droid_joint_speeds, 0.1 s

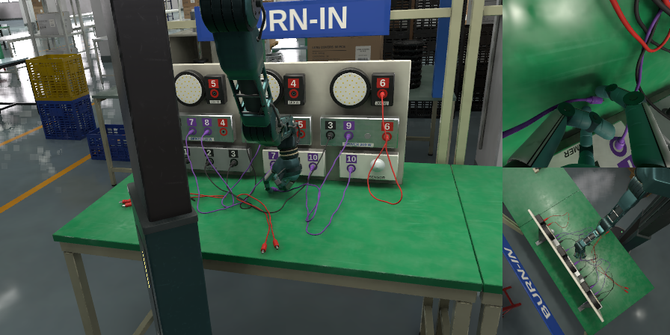R joints -51 23 56 -10 -86 -53, 326 366 10, -12 44 -89, -23 86 46, 37, tips 0 30 106, 22 13 152, -22 13 153. Torso joints 800. Base. Camera -232 -895 676, 32 87 -39, 93 -37 -7

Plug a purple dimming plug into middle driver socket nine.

[-0.13, 0.16, -0.21, -0.10, -0.16, 0.31, 0.75, 0.000, 0.000, 0.000, 0.000, 0.000, 0.000, 0.000, 0.000, 0.000, 0.000, 0.000, 0.000, 0.00]
